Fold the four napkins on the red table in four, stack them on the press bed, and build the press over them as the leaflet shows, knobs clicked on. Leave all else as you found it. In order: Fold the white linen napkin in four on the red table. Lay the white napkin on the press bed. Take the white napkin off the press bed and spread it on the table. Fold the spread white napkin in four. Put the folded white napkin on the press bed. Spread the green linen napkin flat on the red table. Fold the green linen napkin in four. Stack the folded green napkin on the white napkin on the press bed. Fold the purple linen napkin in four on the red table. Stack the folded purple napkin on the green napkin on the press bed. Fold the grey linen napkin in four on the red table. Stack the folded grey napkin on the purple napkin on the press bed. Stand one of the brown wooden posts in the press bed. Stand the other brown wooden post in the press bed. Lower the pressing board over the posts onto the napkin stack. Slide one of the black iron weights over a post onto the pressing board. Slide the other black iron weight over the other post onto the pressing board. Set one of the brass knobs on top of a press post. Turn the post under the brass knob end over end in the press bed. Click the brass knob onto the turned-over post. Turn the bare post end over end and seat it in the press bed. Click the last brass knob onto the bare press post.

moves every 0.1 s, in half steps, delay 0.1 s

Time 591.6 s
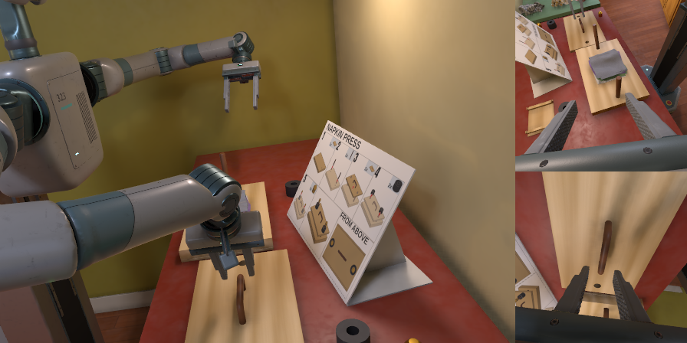C521 R475623422499588547400500497043e417545331 L478575583490572431401500514085e402533651

R499534498e513506506
R499544498
R499546498
R499544498500498500497
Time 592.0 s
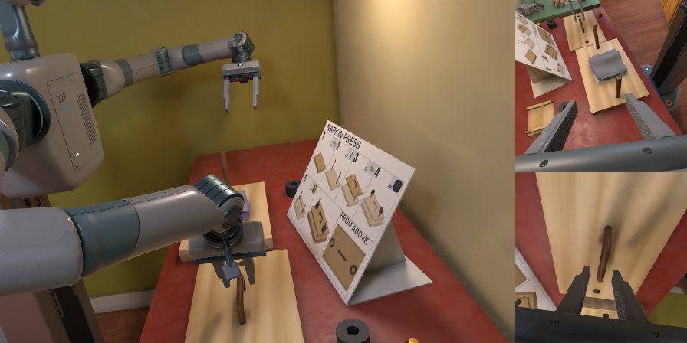C521 R475630422499588547400500497039e418547332 L478575583490572431401500514085e402534651

R499536498
R500528500
hold
R497506499
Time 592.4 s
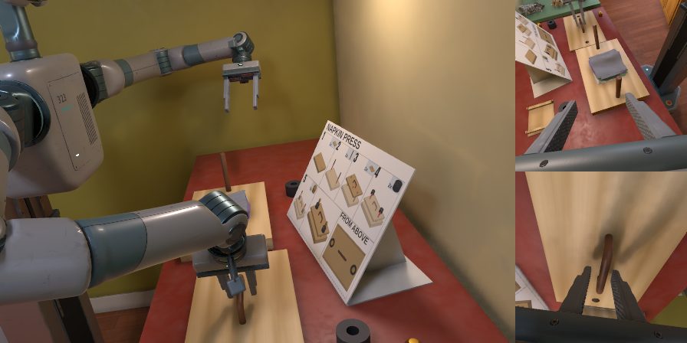C521 R476635422498588547400500496036e420549333 L478575583490572431401500514085e402534651

hold
hold
hold
hold
R498498501500500500464
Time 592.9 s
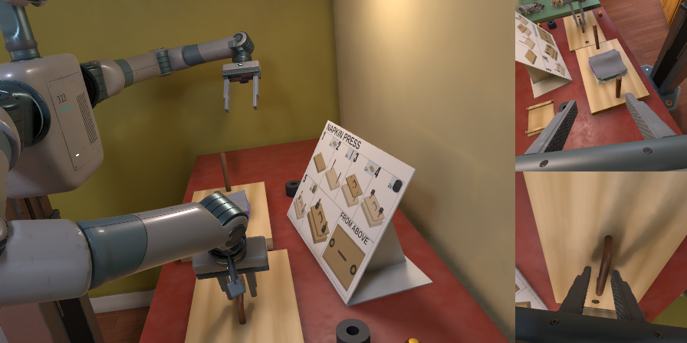C521 R476635421498588547400500496036e419549333 L478575583490572431401500514085e402534651

hold
hold
R500498500
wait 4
R500486500
R498474501
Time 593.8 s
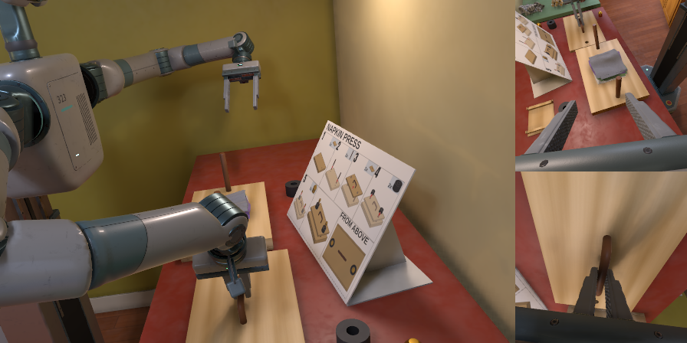C521 R475635421498588547400500496013e419549333 L478575583490572431401500514085e402534651

R498454501
R496438499
R497428499
R496432499
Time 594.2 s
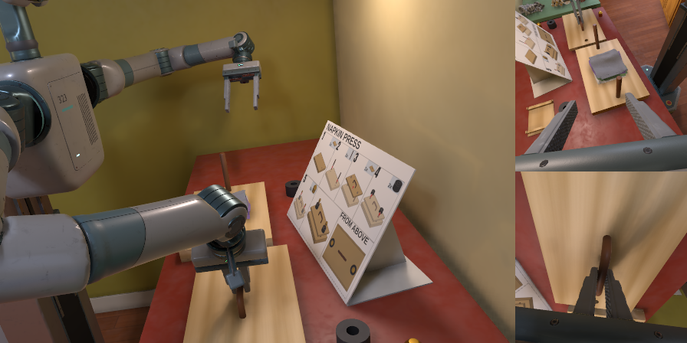C521 R475629421498588547400500497013e418546332 L478575583490572431401500514085e402534651

R497444499
R497458499
R497472499
hold
